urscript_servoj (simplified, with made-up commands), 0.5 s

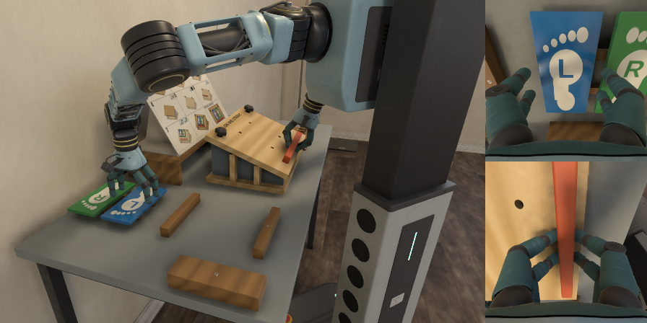R joints 67 26 -105 126 -139 73 63, 306 21 100, 23 24 -94, -66 -67 -34, 15, tips 19 -16 130, 19 16 130, -19 16 130, -19 -16 130. L joints 102 104 -133 96 -97 60 40, 285 558 59, 0 0 -100, 70 71 0, 96, tips 19 56 131, 19 -56 131, -19 -56 131, -19 56 131. Torso joints 738. Base. Camera -518 616 499, 82 -40 -42, -44 -90 0
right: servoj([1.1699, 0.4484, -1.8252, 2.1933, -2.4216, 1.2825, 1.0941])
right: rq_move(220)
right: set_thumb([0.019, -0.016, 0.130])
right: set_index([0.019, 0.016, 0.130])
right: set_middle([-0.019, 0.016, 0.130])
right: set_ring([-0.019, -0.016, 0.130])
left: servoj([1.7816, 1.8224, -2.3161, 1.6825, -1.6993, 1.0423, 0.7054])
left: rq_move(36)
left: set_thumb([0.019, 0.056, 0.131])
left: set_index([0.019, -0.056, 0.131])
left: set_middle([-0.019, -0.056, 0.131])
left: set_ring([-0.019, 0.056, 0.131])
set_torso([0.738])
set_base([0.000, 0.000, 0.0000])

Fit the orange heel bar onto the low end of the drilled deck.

right: servoj([1.1865, 0.4618, -1.8092, 2.2322, -2.4006, 1.3074, 1.1009])
right: rq_move(209)
right: set_thumb([0.019, -0.019, 0.130])
right: set_index([0.019, 0.019, 0.130])
right: set_middle([-0.019, 0.019, 0.130])
right: set_ring([-0.019, -0.019, 0.130])
left: servoj([1.6796, 1.7378, -2.3424, 1.6197, -1.6211, 0.9024, 0.7022])
set_base([0.000, 0.000, -0.0003])
